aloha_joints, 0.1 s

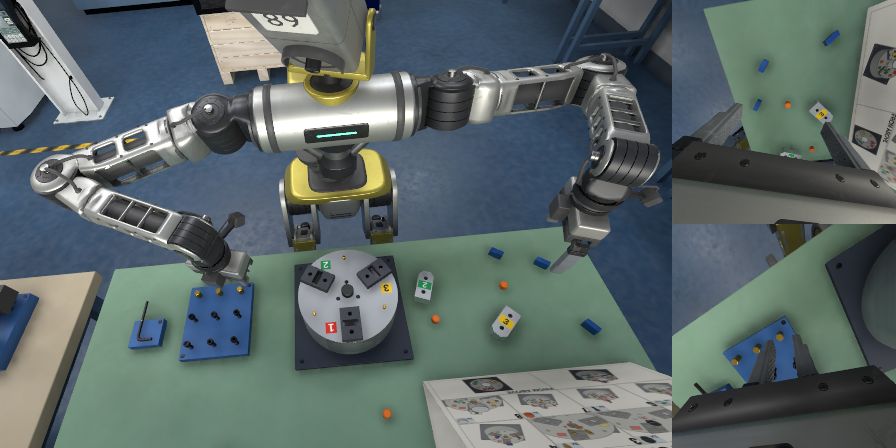R joints 67 76 -79 141 -94 88 -98, 248 -248 91, -14 4 -99, 31 95 0, 25. L joints 100 98 -90 126 -85 99 -82, 289 400 183, 0 0 -100, 93 -36 0, 110. Torso joints 395. Base. Camera 610 -21 757, -59 0 -81, 9 99 -6
[1.748, 1.702, -1.573, 2.200, -1.488, 1.725, -1.437, 1.00, 1.172, 1.334, -1.384, 2.456, -1.642, 1.537, -1.715, 0.22, 0.395, 0.000, 0.000, 0.000]

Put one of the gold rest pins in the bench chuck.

[1.747, 1.701, -1.573, 2.200, -1.489, 1.725, -1.437, 1.00, 1.127, 1.363, -1.413, 2.436, -1.693, 1.500, -1.795, 0.22, 0.395, 0.000, 0.000, 0.000]
